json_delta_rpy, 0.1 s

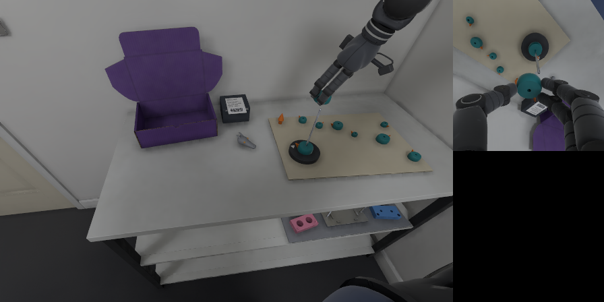R 622 -431 255, 28 16 -95, -49 87 0, 38, tips 0 -31 176, 15 32 178, -15 27 178. Base. Camera 132 -24 594, 67 -14 -73, -21 -98 0

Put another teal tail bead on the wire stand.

{"arm": {"position": {"x": -5.8, "y": 3.1, "z": -3.0}, "grip": 0.16}}
